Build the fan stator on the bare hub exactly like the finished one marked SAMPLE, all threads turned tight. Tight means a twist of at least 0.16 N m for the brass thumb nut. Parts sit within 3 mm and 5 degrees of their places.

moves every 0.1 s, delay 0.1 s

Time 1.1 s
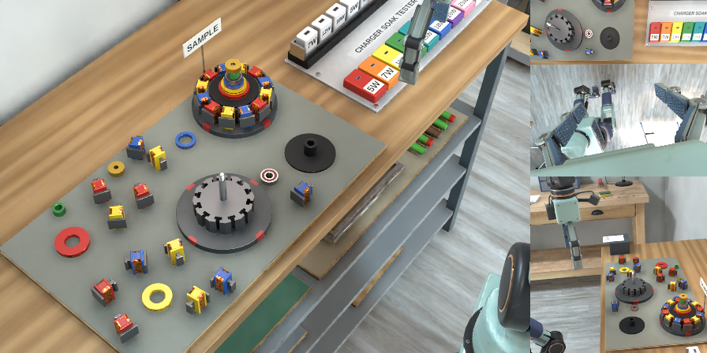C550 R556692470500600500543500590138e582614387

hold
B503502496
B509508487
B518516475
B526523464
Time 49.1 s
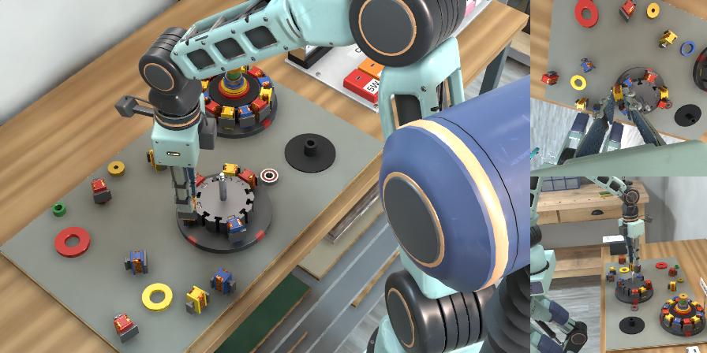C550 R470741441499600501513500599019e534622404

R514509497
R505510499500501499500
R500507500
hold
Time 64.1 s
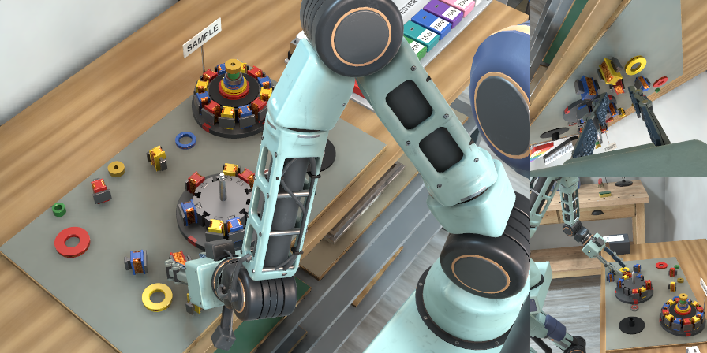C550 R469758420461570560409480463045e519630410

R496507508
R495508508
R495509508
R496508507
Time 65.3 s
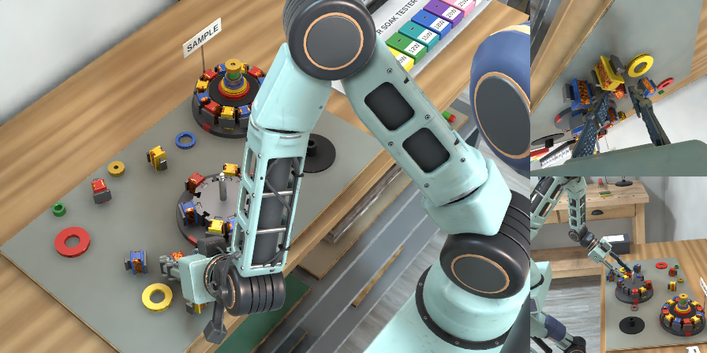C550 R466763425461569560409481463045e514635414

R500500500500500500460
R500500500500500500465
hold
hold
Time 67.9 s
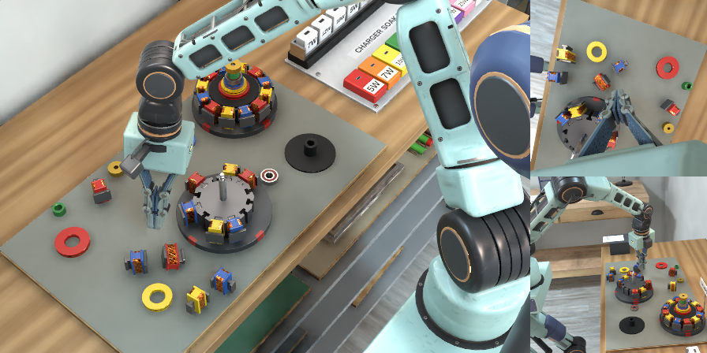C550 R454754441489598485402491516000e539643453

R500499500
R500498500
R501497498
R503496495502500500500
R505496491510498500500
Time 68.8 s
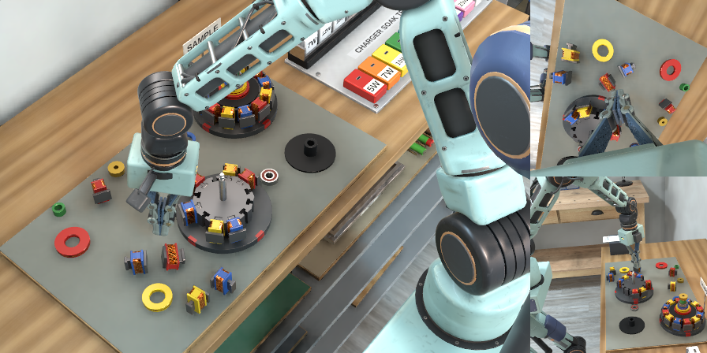C550 R458753435488599510401488507000e536631435

R511504480535492504540e470496453
R510506481533493506536e463508464
R508507483527495507500
R505508487518497505500
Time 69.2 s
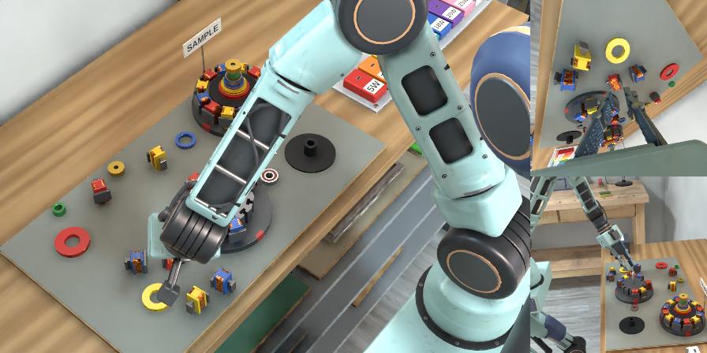C550 R463754427479581555402482488033e524628414

R503508491508498502500
R502507496
R501503499
hold
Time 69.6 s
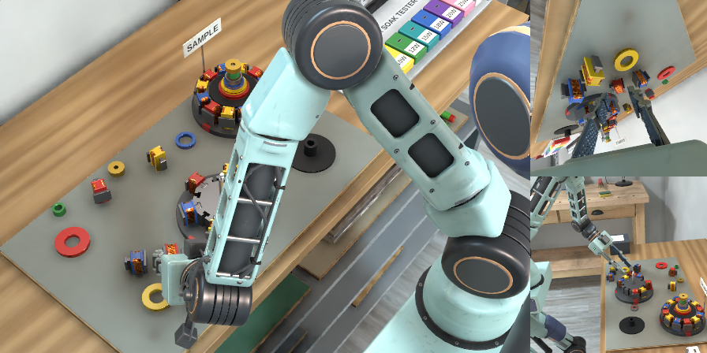C550 R464758423473569567404480481043e514634409

R500501500
hold
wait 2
R500502503
R499505506
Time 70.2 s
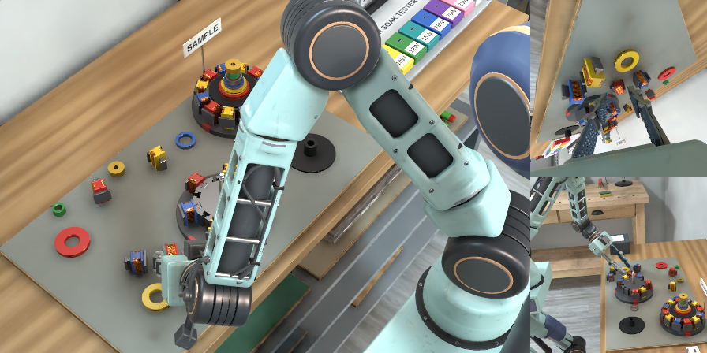C550 R464758422473569567404481481043e514634409

R498508509500501500500
R496509510
R496509509
R497508508
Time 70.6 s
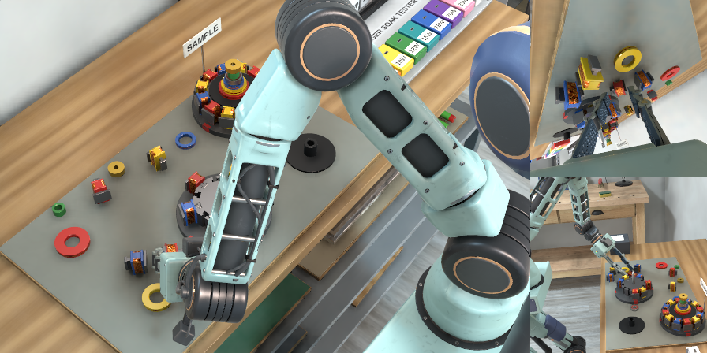C550 R463761426474569567404481482043e512636411

R497506506
R498504504
R499503502
R499501502
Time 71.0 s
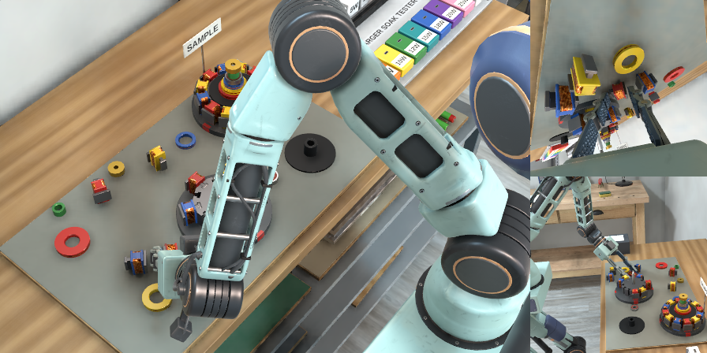C550 R462764429474569567404481482043e510638413

R500501501500500500460
R500501501500500500460
R499501501500500500460
R500501500500500500465
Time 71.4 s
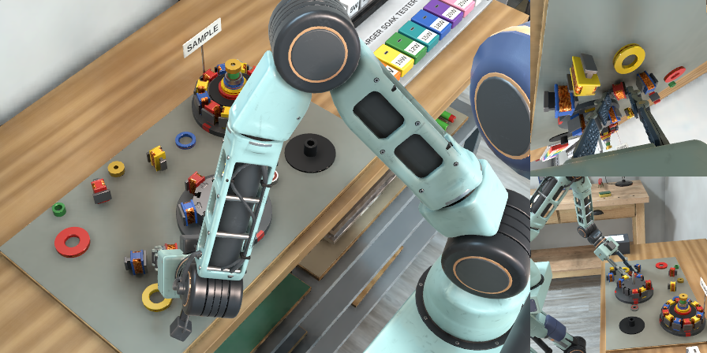C550 R462764429474570567404481482035e510638413

hold
hold
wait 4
R500499500
R500498500
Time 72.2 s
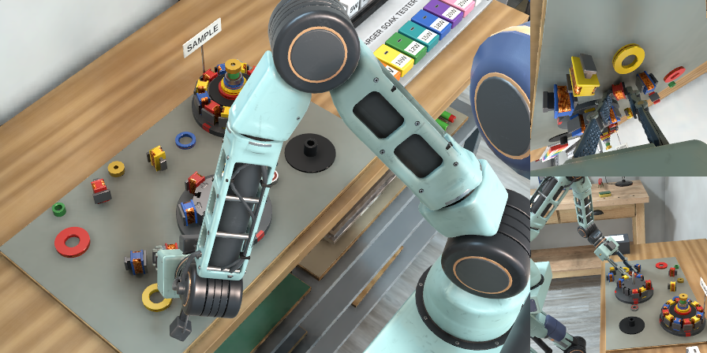C550 R462764429474569567404481482034e510638413

R500493501
R500488501
R499485502498500500500
R499484503494501500500
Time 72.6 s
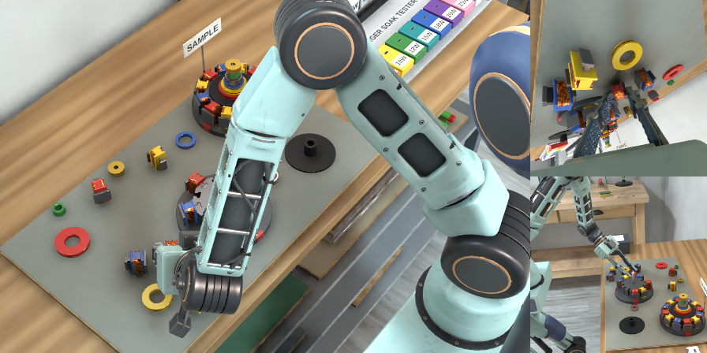C550 R462761429474570567404481482034e512636412

R498485505489503500500
R497487506485504501500
R496489506483503501500
R496490507483503500500
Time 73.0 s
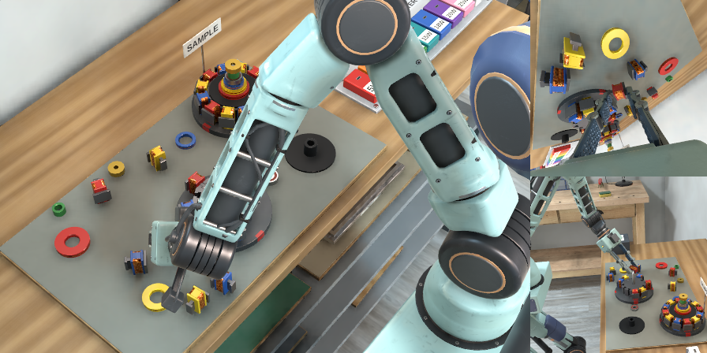C550 R461755431476579557403478489034e524629415

R496491508483504500500
R495494508483504501500
R494495509483504501500
R493496510483503501500
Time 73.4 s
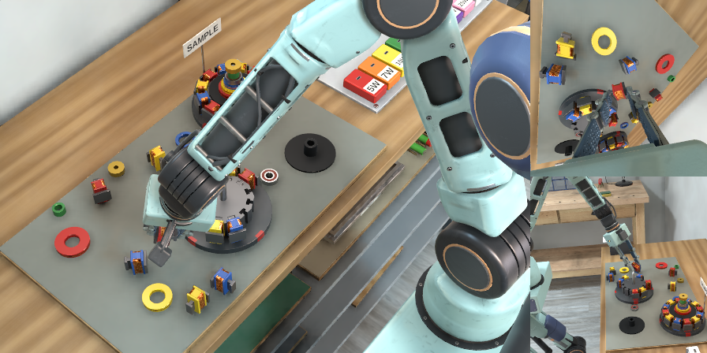C550 R459752434478591536403476500034e535625420

R493498510482503501500
R494500510482504500500
R493501510483504500500
R492501511483504501500e511524544
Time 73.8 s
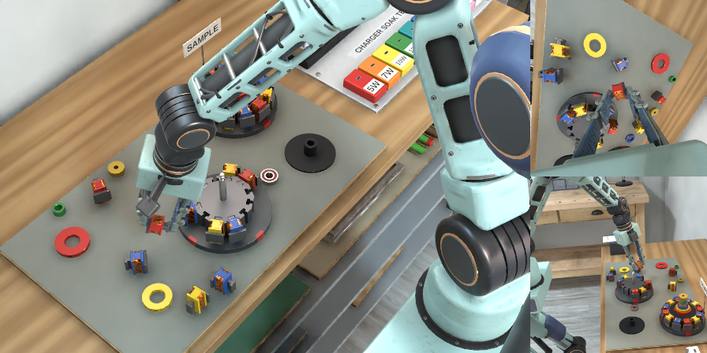C550 R457751438479597512403477512034e540629434

R493502511483504501500e511528544
R493504511483503501500e510530540
R492505509483503501500
R493506510482504501500
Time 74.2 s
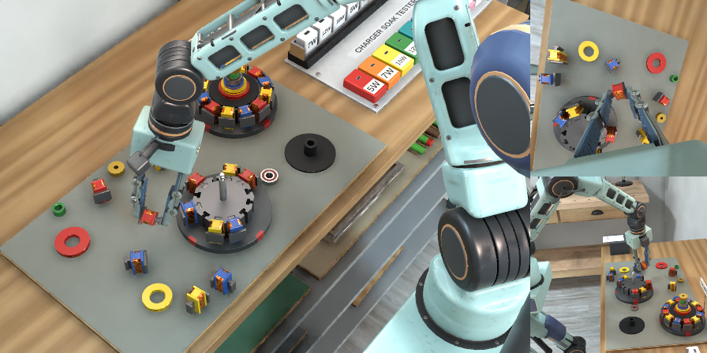C550 R453752443478597488404481523034e545640452

R493507509483504501500
R493508509483504501500
R493508507483504500500
R493509508483504500500
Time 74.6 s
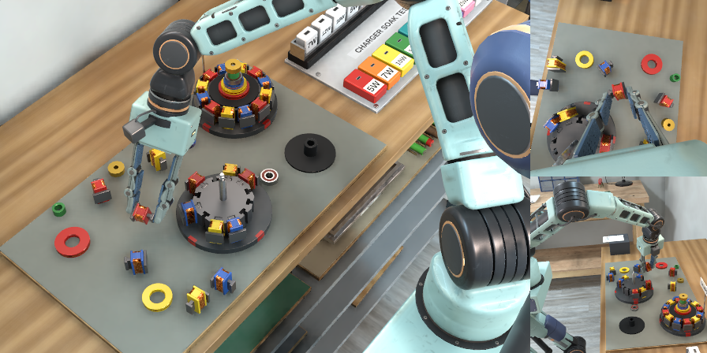C550 R450755447476590464406488532034e547656466

R493510507483504501500
R493511505483504501500
R494509503486503501500
R496508502489502501500
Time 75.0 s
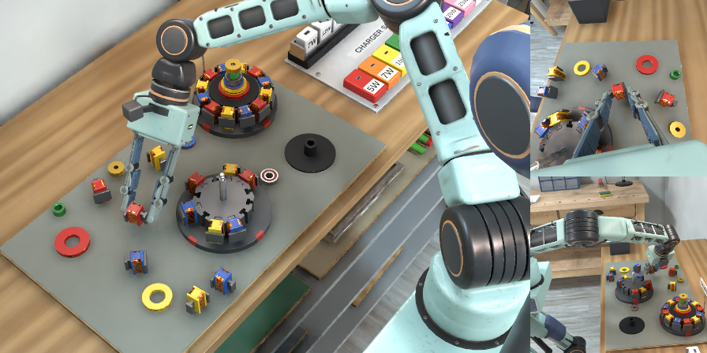C550 R447759449473578444408497540034e547673474

R498505501494502500500
R499502501498501500500
R499500500
hold
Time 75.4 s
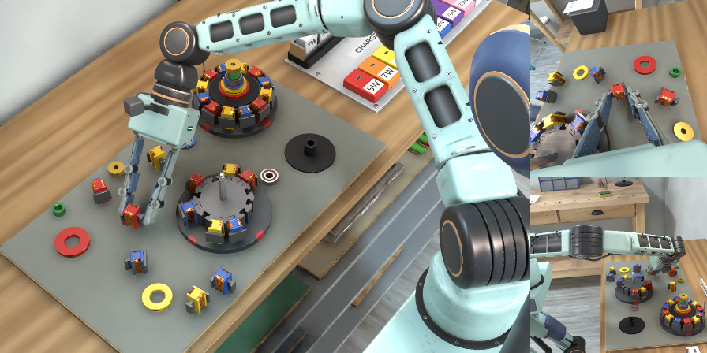C550 R446761450471572436409501542034e546681477

hold
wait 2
R500501501499500500500
R500503501498500500500
R500504500
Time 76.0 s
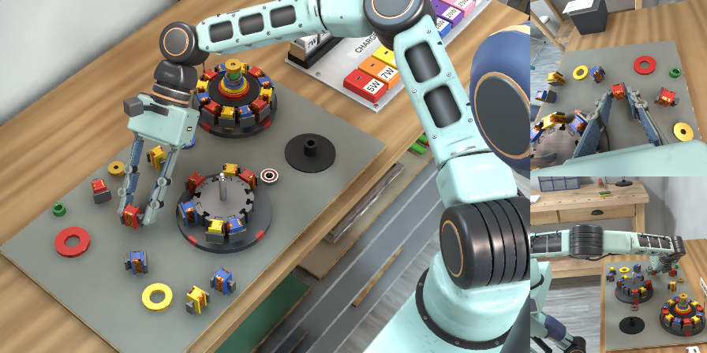C550 R445762450471571436409501542034e546681477

R500504500
R500503500
R500504500
R500504500
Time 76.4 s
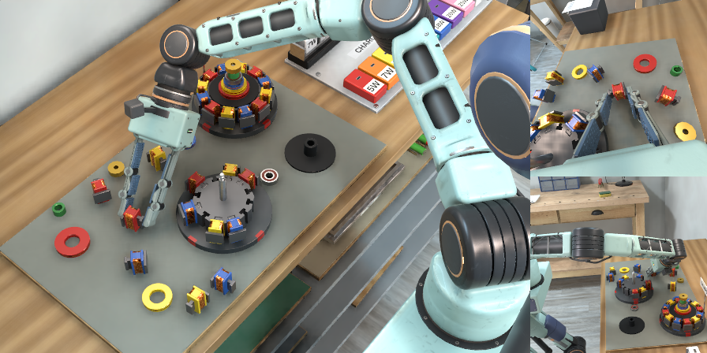C550 R445763450471571435409501542034e546683477

R500504500
R500503501
hold
hold
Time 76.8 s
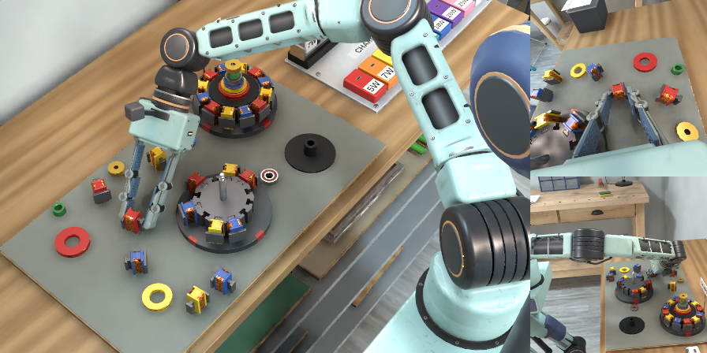C550 R445765450471570435409501542034e545684477

R500502500500500499511
hold
R500501500500500500500
hold
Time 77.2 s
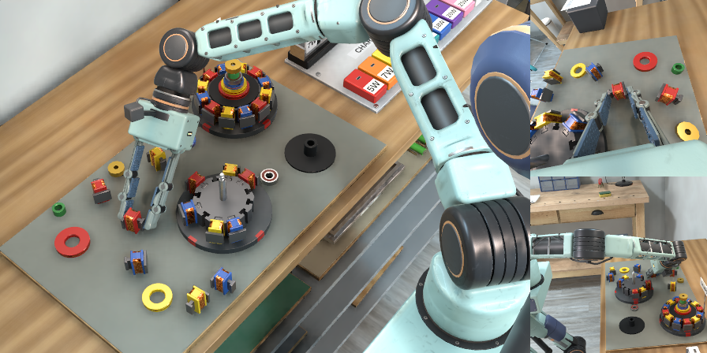C550 R445765450472571435409502542043e545684477

hold
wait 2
R500498500
R500494500501500500500
R499489499503500499500
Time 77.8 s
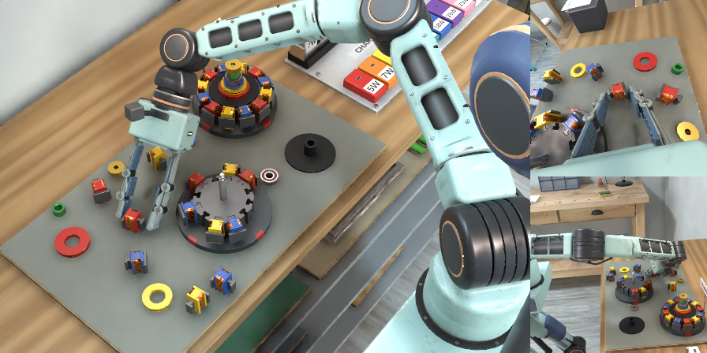C550 R445765450471570435409502542046e545684477

R498484497513500494500
R497481495523500489484
R497480493531500486500
R497483494535500484500
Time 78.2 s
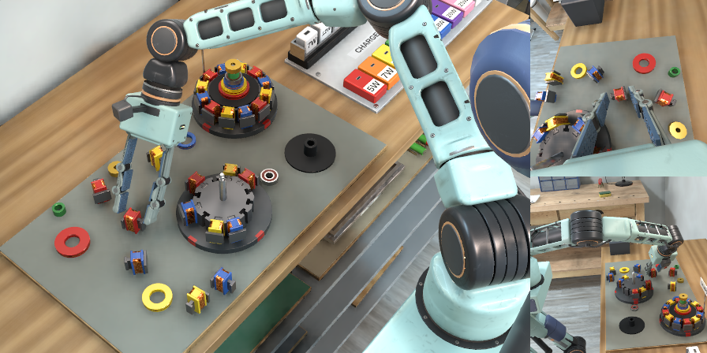C550 R445759449478583449409502542045e541669471

R496486495534500485500
R496490497528501487500e466471452
R498495498518501492500
R499501499507500497500
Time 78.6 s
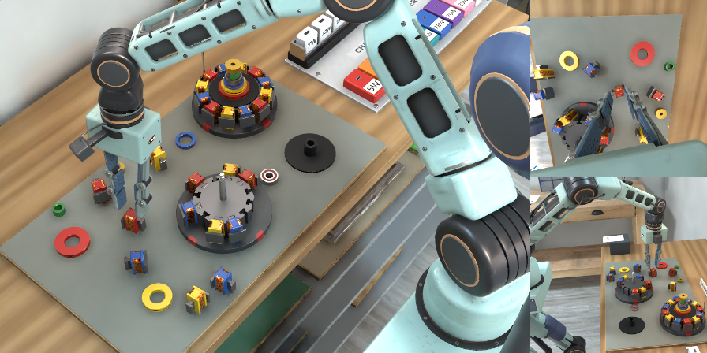C550 R443752447497600494410500543030e526647448

R500503500
hold
R500501499500500500500
R500501500
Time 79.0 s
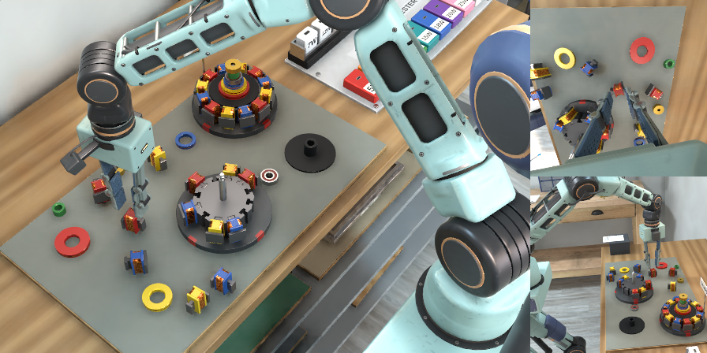C550 R443753447500600500410500543030e523646445

hold
hold
hold
R500505500
R500510500
